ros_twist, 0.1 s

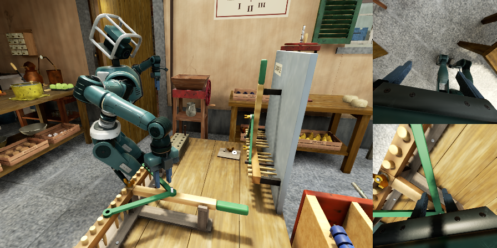R 169 -697 126, 0 0 -100, 93 36 0, 36. L 298 280 278, 0 0 -100, 0 -100 0, 110. Base. Camera 93 -1266 571, 26 89 -37, 96 -28 -1

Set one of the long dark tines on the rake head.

right_twist: {linear: {x: 0.006, y: 0.016, z: 0.120}, angular: {x: 0.01, y: 0.02, z: 0.09}}
right_gripper: {position: 0.001}
left_twist: {linear: {x: 0.000, y: 0.000, z: 0.000}, angular: {x: 0.00, y: 0.00, z: 0.00}}
left_gripper: {position: 0.110}
cmd_vel: {linear: {x: 0.000, y: 0.000}, angular: {z: 0.00}}
